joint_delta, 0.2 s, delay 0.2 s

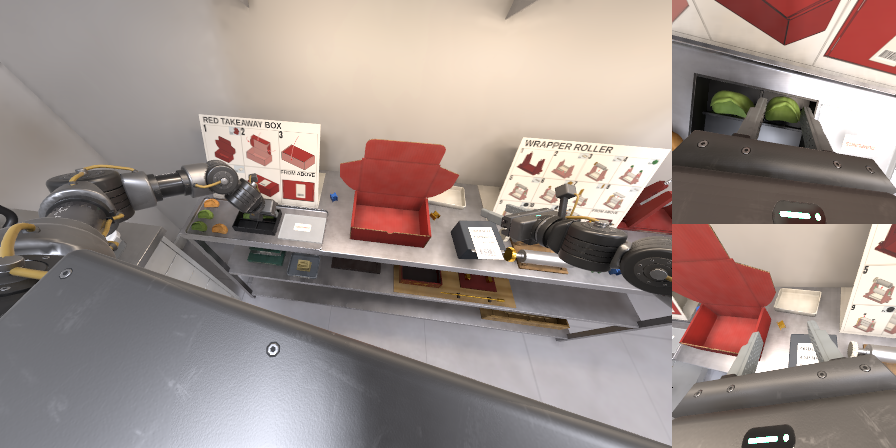R joints 49 61 -63 114 -27 -27 -98, 593 -282 227, 71 40 -58, 49 -87 0, 63. L joints 48 55 -74 96 -51 -38 -58, 517 404 33, 36 7 -93, 16 -99 -1, 47. Torso joints 904. Base. Head 17 57. Camera 117 21 727, 52 16 -84, 30 -96 0

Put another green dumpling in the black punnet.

L496500499499510497494515 B500500500 E500500
